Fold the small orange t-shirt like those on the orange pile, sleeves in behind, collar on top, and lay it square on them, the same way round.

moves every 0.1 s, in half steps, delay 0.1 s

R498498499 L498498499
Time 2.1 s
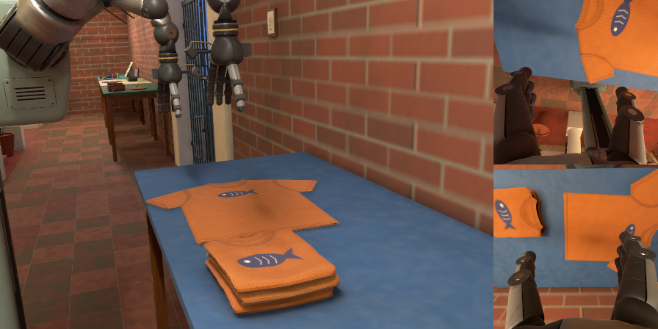C514 R491530532501600500463500593126t500425645i523574647m500574647r477574647e466439462 L441547625500600500537500407126t500576645i523426647m500426647r477426647e385450668

R503502499500498500500t500503500i500496500m500496500r500496500 L503500499500498500500t500496500i500504500m500504500r500504500
R507506498500494500500t500507500i500493500m500493500r500493500 L511502500500494500500t500493500i500507500m500507500r500507500
R511510500500488500500t500510500i500490500m500490500r500490500 L519502501500490500500t500490500i500510500m500510500r500510500
R515514499500486500500t500510500i500490500m500490500r500490500 L525504503500486500500t500489500i500510500m500510500r500510500
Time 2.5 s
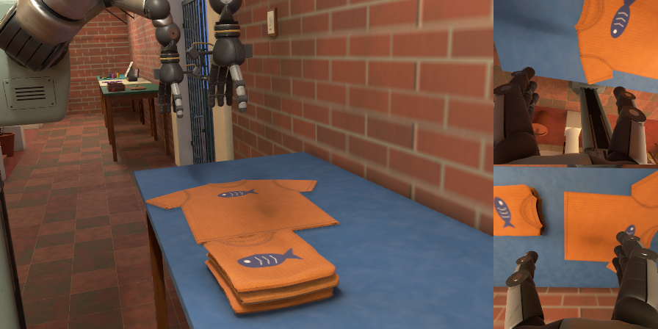C514 R492531532500600500460500592121t500430646i523568647m500568647r477568647e466439463 L443547625500600500540500408121t500571645i523432647m500432647r477432647e386451667

R520516499500484500500t500509499i500490499m500490499r500490499 L526506504500484500500t500491500i500511500m500511500r500511500
R522518500500482500500t500507499i500490499m500490499r500490499 L531506503501482498500t500492500i500511500m500511500r500511500
R522520500501480498500t500506500i500489500m500489500r500489500 L535508503501480498500t500494500i500511500m500511500r500511500
R523522500501478498500t500506500i500489500m500489500r500489500 L537508503500478500500t500494500i500511500m500511500r500511500
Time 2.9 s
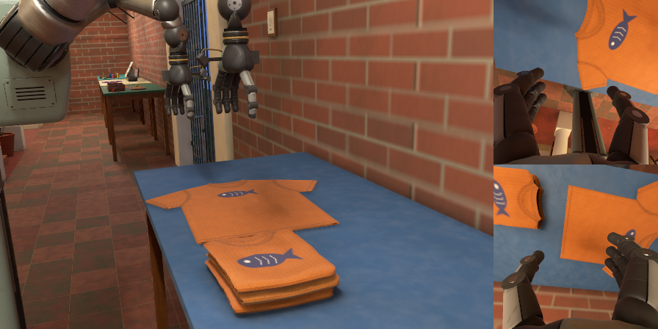C514 R497535532500600500449500586098t500440645i523555646m500555646r477555646e468441465 L450549626500600500551500414097t500560646i523445647m500445647r477445647e390452666

R526526499500474500500t500508500i500489500m500489500r500489500 L539512504500476500500t500493500i500511500m500511500r500511500
R530528500500472500500t500509500i500489500m500489500r500489500e520526514 L543514505500474500500t500492499i500511500m500511500r500511500
R530530500502472501500t500509500i500495500m500495500r500495500e523532513 L545516504500474500500t500491499i500505500m500505500r500505500
R532532501502470501500t500509500i500495500m500495500r500495500e523530513 L547518505501472498500t500491500i500505500m500505500r500505500
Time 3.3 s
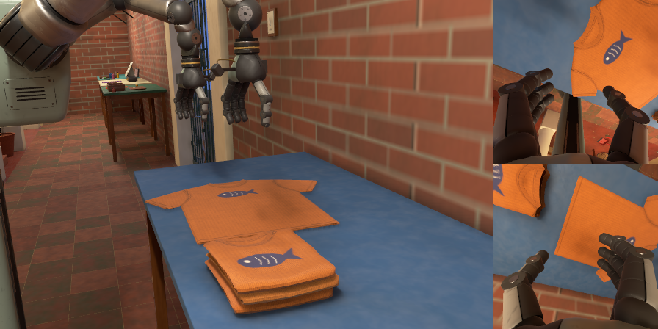C514 R503540532500600500435500576080t500446645i523543646m500543646r477543646e471444467 L458551628500600499564500424080t500554646i523457647m500457647r477457647e397454663

R532536499501468498500t500510500e524534515 L547520505501470498500t500490500
R530538500501468498500t500501500i500499500m500499500r500499500e523534517 L549522506501468498500t500501500i500501500m500501500r500501500
R530538500501468498500t500508500i500494500m500494500r500494500e521532519 L547524505500468500500t500492499i500506499m500506499r500506499
R532540501500466500500t500500499i500499500m500499500r500499500e521536519 L547526505500466500500t500499500i500501500m500501500r500501500
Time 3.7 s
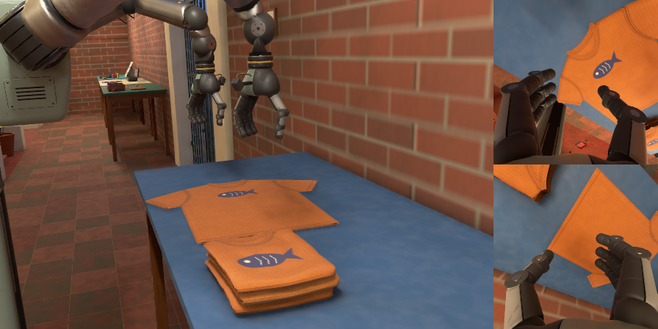C514 R511549532500600500417500556067t500455645i523539646m500539646r477539646e476451469 L470557629500600500582500442067t500546645i523461647m500461647r477461647e405457659

R532542501500464500500t500504499e519536522 L547530505501466498500t500496500
R530542500501464498500t500504499i500499500m500499500r500499500e518536520 L547530505501466498500t500495500i500501500m500501500r500501500
R527542502501464498500t500515498i500493499m500493499r500493499e519540518 L545530506501466498500t500485498i500507499m500507499r500507499
R527544502500464500500t500501500i500501500m500501500r500501500e519544518 L543532505500466500500t500499500i500499500m500499500r500499500
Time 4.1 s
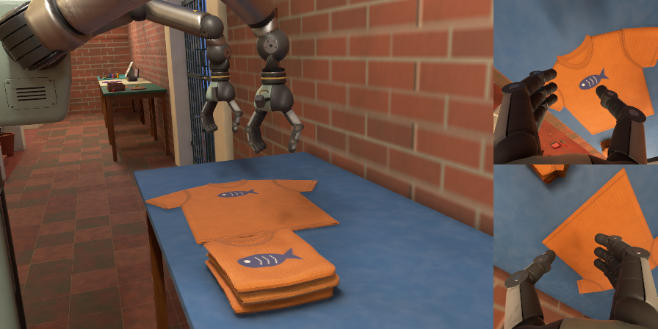C514 R518559533500600500405500532060t500459645i523537646m500537646r477537646e479458473 L481564630500600500594500465060t500541645i523463647m500463647r477463647e414463654

R525544501500464500500t500499500e518544520 L543534505500464500500t500501500i500498500m500498500r500498500
R525544501501464498500t500496501e515538523 L541534505503466499500
R523544500501464498500i500502500m500502500r500502500e513538522 L537534503501468498500
R519542501500466500500e512540524 L535532504501468498500i500499500m500499500r500499500
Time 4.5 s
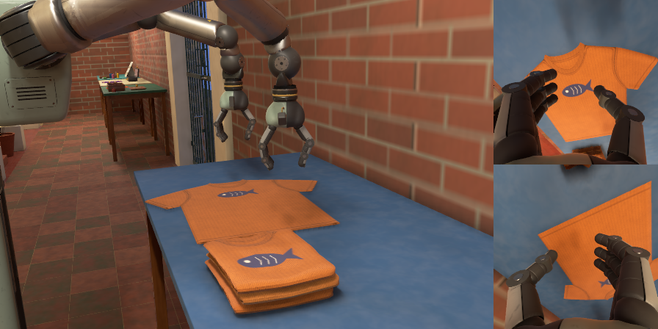C514 R524568533500600500400500509059t500461644i523538646m500538646r477538646e483466476 L490571632499600500599501488058t500539645i523463646m500463646r477463646e422470649

R516540502500472500500e511536523 L533532504501470498500
R516542502501480498500 L531532503500474500500
R517540500501486498500 L528532504500480500500
R515538499501490498500e508542518 L525532503501486498500
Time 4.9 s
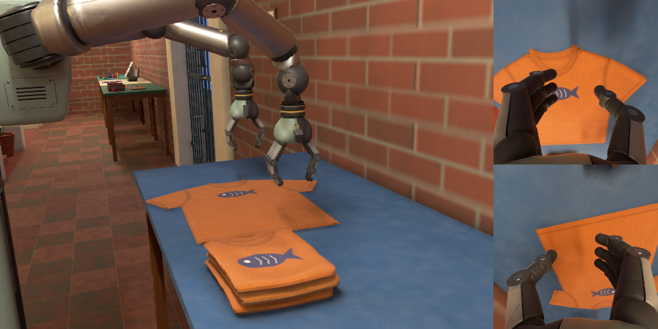C514 R529579534500600500401500486060t500461645i523538646m500538646r477538646e485474480 L498579633499600500599501512059t500539645i523462646m500462646r477462646e428478643

R511536500500492500500e507542515 L520534503501490498500
R508534501500494500500 L518534503500492500500
R508532501501494498500 L516532502500492500500
R506530500501494498500 L515528501501494498500
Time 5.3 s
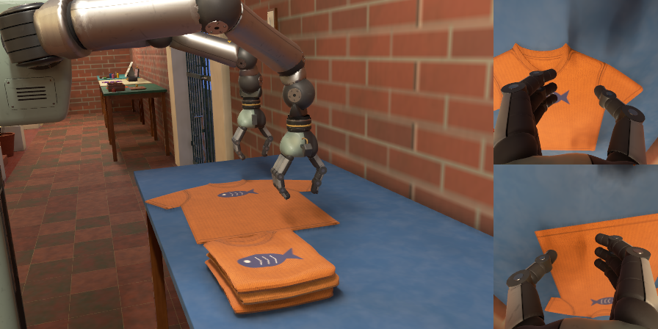C514 R532587534499600500402499480060t500461645i523538646m500538646r477538646e486481483 L504587633499600500598501519059t500539645i523462646m500462646r477462646e433485636

R506526500500494500500 L512526502501494498500
R504522501500494500500 L510524502501494498500
R504518501 L506520500500496500500
R500516500500496500500 L502516501500496500500
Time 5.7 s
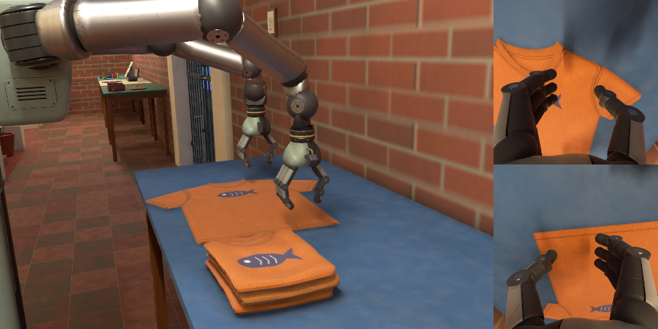C514 R533593534500600500403500476060t500461645i523538646m500538646r477538646e487485485 L507593634500600500597500524059t500539645i523462646m500462646r477462646e436492630

R498510499 L500510500
R498502499
hold
hold
hold
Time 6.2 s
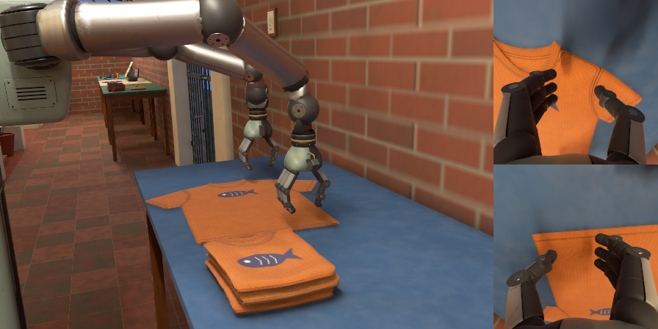C514 R534595534499600500403499475060t500461645i523538646m500538646r477538646e487486486 L508595634500600500597500525059t500539645i523462646m500462646r477462646e437495627

hold
L494498500
R496496500 L489496500
hold
R496496500
hold
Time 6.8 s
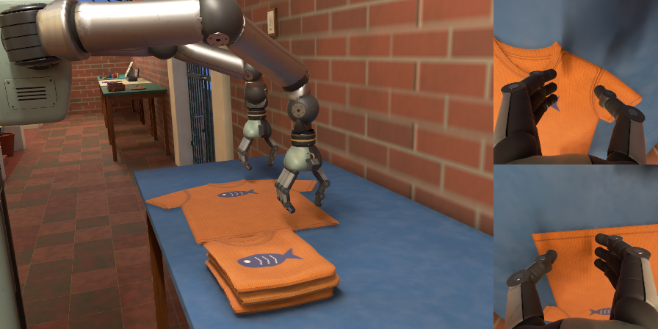C514 R534595534499600500403500475060t500461645i523538646m500538646r477538646e487486486 L507595634500600500597500525059t500539645i523462646m500462646r477462646e437494628

hold
R498502499 L496502500
R497504501 L493506502
R499508504 L493510502
